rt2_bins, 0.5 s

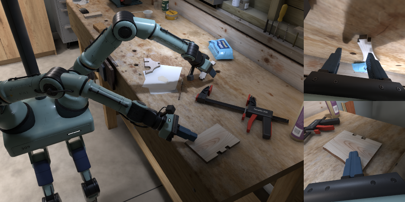R 419 460 37, 54 74 -40, 81 -59 0, 0. L 81 768 41, -18 66 -73, -96 -27 -1, 62. Camera 964 23 744, -70 35 -62, 44 90 0

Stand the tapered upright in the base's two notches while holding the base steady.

0 128 128 128 128 128 128 255 119 121 130 115 122 192 87
